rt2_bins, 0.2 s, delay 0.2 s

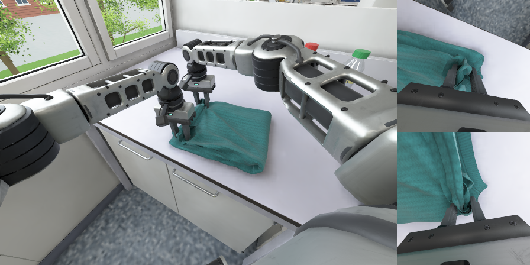R 605 -271 19, -5 -15 -99, 72 67 -14, 30. L 472 -132 18, -7 -13 -99, 72 67 -14, 30. Base. Head -24 45. Camera 113 -32 393, 65 -29 -70, -41 -91 0

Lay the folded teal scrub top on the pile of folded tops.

0 127 127 128 126 130 128 202 127 127 128 127 131 128 199 128 128 128 128 128
